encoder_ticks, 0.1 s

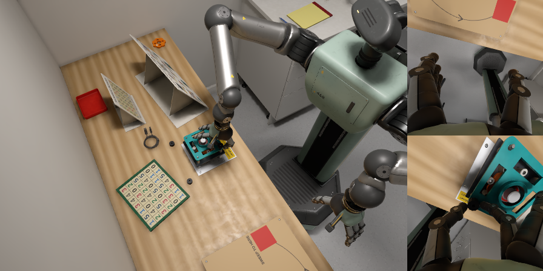R joints 122 36 -126 114 -67 15 -133, 492 -211 122, 2 -4 -100, 44 -90 4, 24, tips 0 -24 147, 23 103 128, 0 17 148, -23 103 128. L joints 151 47 -132 120 -78 36 -118, 439 282 278, 0 0 -100, 0 -100 0, 126, tips 0 76 145, 23 -74 147, 0 -74 147, -23 -74 147. Torso joints 698. Base. Camera 888 263 1222, -29 -43 -86, -80 61 -4
3434,2461,617,3348,1281,2217,535,24,0,-24,147,23,103,128,0,17,148,-23,103,128,3761,2585,548,3413,1163,2456,705,126,0,76,145,23,-74,147,0,-74,147,-23,-74,147,698,0,0,2048

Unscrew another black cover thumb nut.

3410,2461,652,3328,1241,2230,849,33,0,-29,146,23,103,128,0,24,148,-23,103,128,3761,2585,548,3413,1163,2456,705,126,0,76,145,23,-74,147,0,-74,147,-23,-74,147,698,0,0,2048
